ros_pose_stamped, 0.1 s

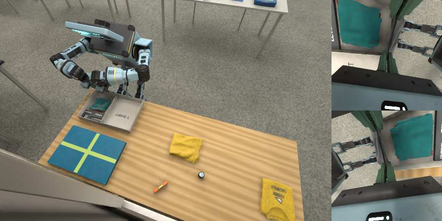R 463 -28 138, -22 15 -96, 97 -1 -23, 4. L 463 70 135, -23 -13 -96, -97 1 23, 4. Base. Camera 1105 800 1136, -51 -18 -84, -31 95 -2
right_pose: {position: {x: 0.4635, y: -0.0276, z: 0.1382}, orientation: {x: -0.709, y: -0.691, z: 0.028, w: 0.134}}
right_gripper: {position: 0.0039}
left_pose: {position: {x: 0.4626, y: 0.0695, z: 0.1354}, orientation: {x: 0.702, y: -0.699, z: -0.035, w: 0.130}}
left_gripper: {position: 0.0041}
base: {forward: 0.0000, left: 0.0000, turn_left: 0.000}

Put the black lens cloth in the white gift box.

right_pose: {position: {x: 0.4839, y: -0.0276, z: 0.1271}, orientation: {x: -0.712, y: -0.686, z: 0.040, w: 0.146}}
right_gripper: {position: 0.0000}
left_pose: {position: {x: 0.4820, y: 0.0685, z: 0.1243}, orientation: {x: 0.702, y: -0.697, z: -0.047, w: 0.142}}
left_gripper: {position: 0.0031}
base: {forward: -0.0002, left: 0.0003, turn_left: 0.000}
